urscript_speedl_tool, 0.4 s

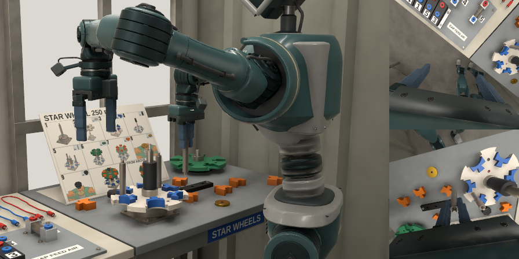R -22 334 1569, 0 100 1, -70 0 -71, 17. L -212 216 1141, 0 100 -1, 36 0 93, 110. Base. Camera 527, 0 18 98, 100 -1 0

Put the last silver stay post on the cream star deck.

speedl(in_tool([0.121, 0.233, 0.008, -0.01, 0.01, -0.02]), a=5) # right
rq_move(237) # right
speedl(in_tool([0.000, 0.000, 0.000, 0.00, 0.00, 0.00]), a=5) # left
rq_move(0) # left
set_base([0.000, 0.000, 0.000])
